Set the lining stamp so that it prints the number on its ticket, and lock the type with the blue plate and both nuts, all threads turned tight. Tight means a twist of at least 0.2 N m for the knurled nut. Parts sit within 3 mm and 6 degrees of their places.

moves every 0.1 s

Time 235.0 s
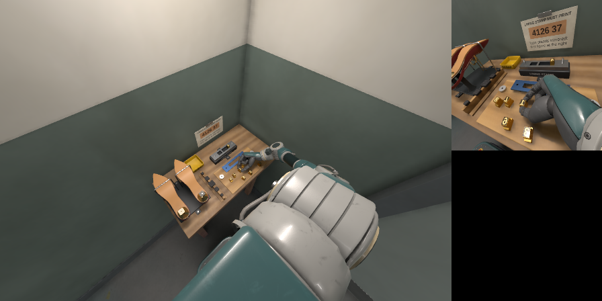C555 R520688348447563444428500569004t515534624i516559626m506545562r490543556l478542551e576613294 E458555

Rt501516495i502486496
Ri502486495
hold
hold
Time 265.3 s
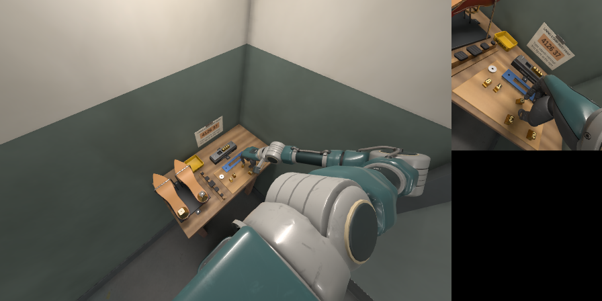C555 R529675346499600501425499566013t515527624i515567626m506543574r490540566l479539560e601582290 E458555

R520508480
R510512489
R503513496500499499500
R500511499
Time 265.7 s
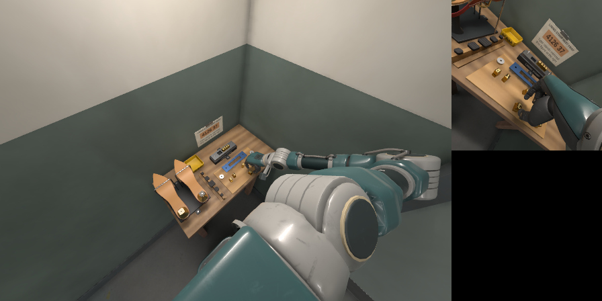C555 R533680342500600500423500564013t515527624i515567626m506543574r490540566l479539560e603581287 E458555

R499507500
hold
hold
hold
hold
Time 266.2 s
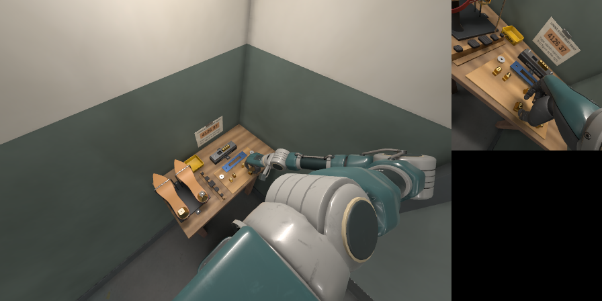C555 R533681343500600500423500564013t515527624i515567626m506543574r490540566l479539560e602582288 E458555

R499500500499499500500
R499503500
R499507501500498500500
R499511500
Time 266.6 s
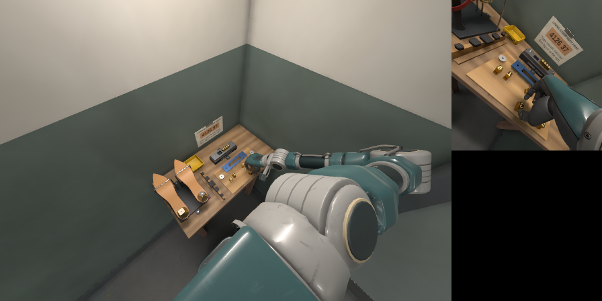C555 R533683343500600500422500562013t515527624i515567626m506543574r490540566l479539560e601581291 E458555

R499511500
R499509499
R499506499t500502500i500495499
R499503499t499505500i500493500
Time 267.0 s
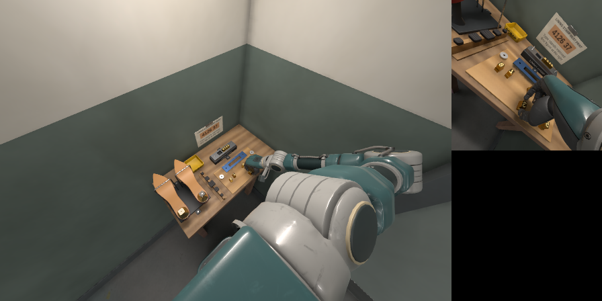C555 R533687343500600500422500562011t515528624i515565625m506543574r490540566l479539560e600583291 E458555

Ri500494500
Rt500504500i501494500
Rt500504500i501494500
Rt500501499i500497499
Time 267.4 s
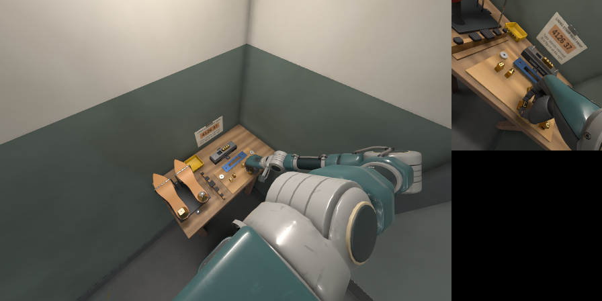C555 R533687343500600500422500562005t515531625i516559626m506544574r490540566l479539560e600583292 E458555

Rt501506498i501494497m500500499r500500499l500500499
Rt501510497i501490496m501500497r500500497l500500497
Rt502512497i502490497l501500497
R499496499t501512497m500500497r500500497l501501497
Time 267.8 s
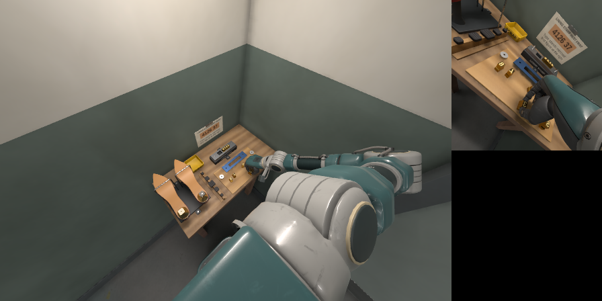C555 R533687343500600500422500562004t515532624i516558625m507544571r490540563l479539557e600583291 E458555

R499491499m500500497r500500497l501501497
R498483499i501489496m500500497r500500497
R496476500t501510497m500500497r500500497l500500498
R489473506500501500500
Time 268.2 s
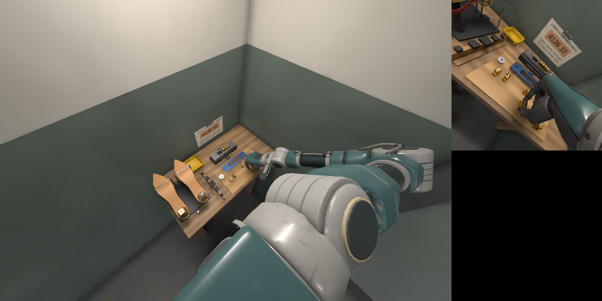C555 R532680344500600500422500562004t515532624i516558625m507544568r490540560l479540554e602580291 E458555

R480474513500503500500m500500497r500501497l500500498
R469481521500504500500
R462488526500505500500m500500497l500501498
R459494529500505500500t502511497r499501499
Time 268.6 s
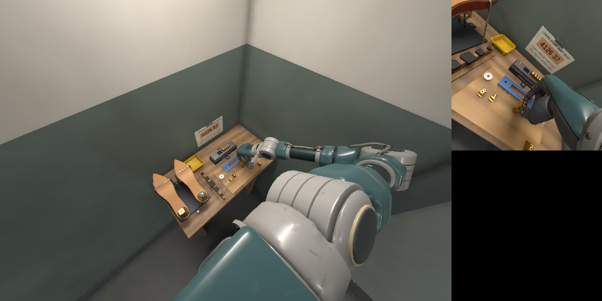C555 R519673353500600500426500567004t515532624i516558625m507544564r490541557l479540552e598584294 E458555

R459498530500505500500
R459499529500505500500m500501499r500501499l500501499e468538515
R458499529500505500500e464538514
R459499528501505500500
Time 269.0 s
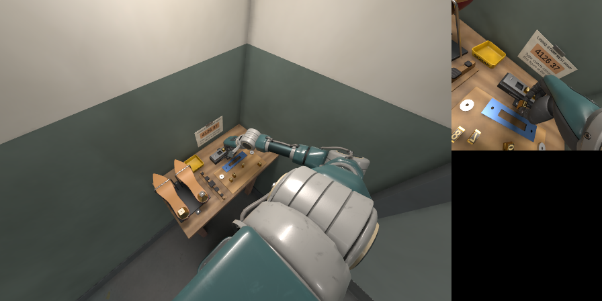C555 R502673365500600499431501572004t515532624i516558625m507545563r490542556l478541551e585599301 E458555

R462498527501505500500t501511497r499501499
R470498520501504500500
R480498514501503501500
R490500506
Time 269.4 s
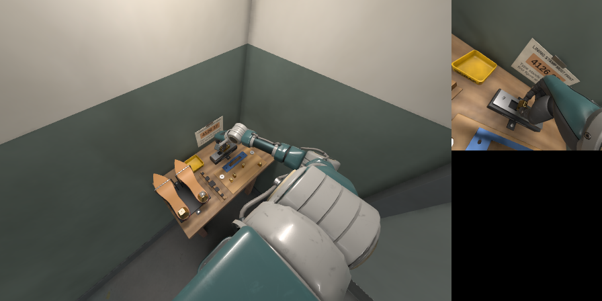C555 R492673373500600500434500576005t515532624i516558625m507545563r490542556l478542551e573608305 E458555

hold
R500501499
hold
hold
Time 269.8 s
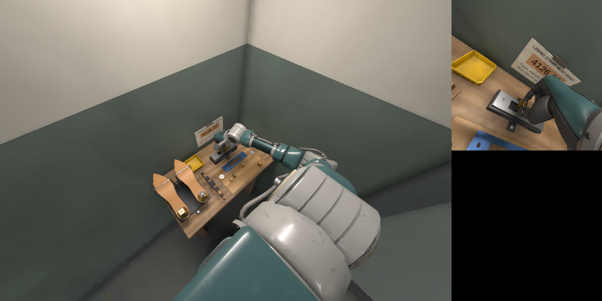C555 R491673374500600500435500576005t515532624i516558625m507545563r490542556l478542551e571609305 E458555

hold
R500500498
hold
R500501497499501499500
R499503498
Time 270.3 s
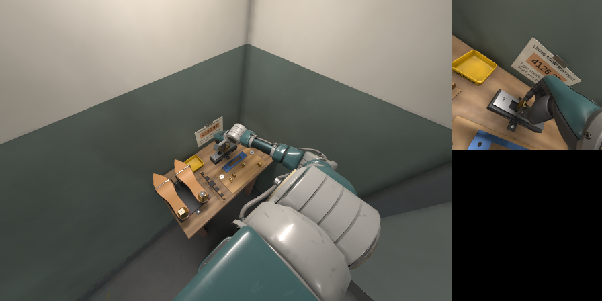C555 R491674373500600499435501576005t515532624i516558625m507545563r490542556l478542551e571609305 E458555

R499504498
R500505498
R500505498
R500505499
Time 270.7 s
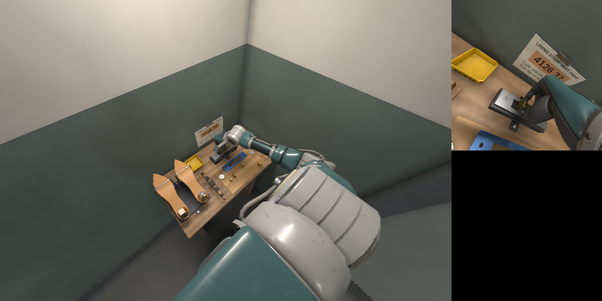C555 R491677373500600499435501576005t515532624i516558625m507545563r490542556l478542551e570610305 E458555

R500504499
R500504499
R500505499
R500505499
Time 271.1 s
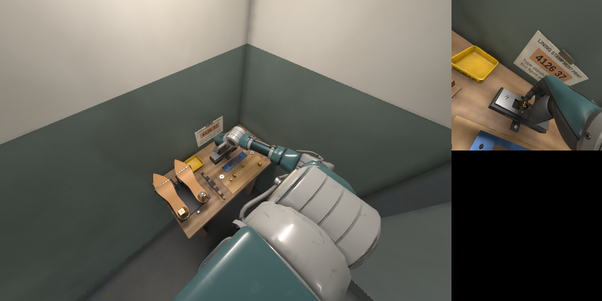C555 R491679373500600499435501576005t515532624i516558625m507545563r490542556l478542551e569611305 E458555

R500505499
R501505499
R501504499
R500503499
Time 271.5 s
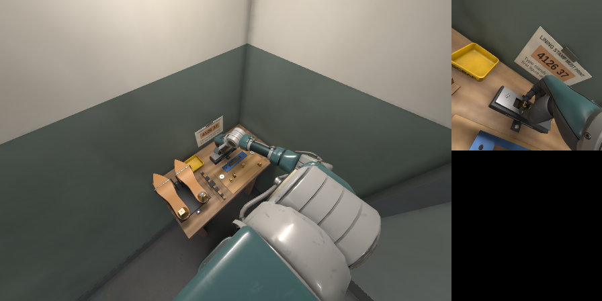C555 R491681373500600499435501576004t515532624i516558625m507545563r490542556l478542551e569612304 E458555

R500502498
hold
hold
Rt500508498i501492498
